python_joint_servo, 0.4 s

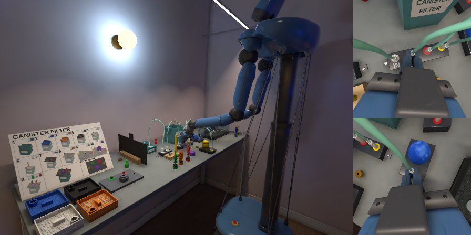R joints -24 1 76 8 -39 -12, 510 -1 849, 52 33 -79, 53 -85 0, 10. L joints 14 0 78 29 -50 -51, 536 248 855, 57 -24 -79, -38 -92 0, 10. Torso joints 831. Base. Camera -294 1345 1294, 63 -76 -17, -77 -64 3
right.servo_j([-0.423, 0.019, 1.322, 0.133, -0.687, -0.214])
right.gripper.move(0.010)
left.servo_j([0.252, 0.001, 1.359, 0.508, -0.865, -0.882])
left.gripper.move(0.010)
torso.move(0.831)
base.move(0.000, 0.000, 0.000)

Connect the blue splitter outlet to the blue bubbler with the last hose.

right.servo_j([-0.424, 0.037, 1.279, 0.134, -0.684, -0.215])
right.gripper.move(0.000)
left.servo_j([0.247, 0.019, 1.311, 0.502, -0.851, -0.883])
left.gripper.move(0.000)
torso.move(0.830)
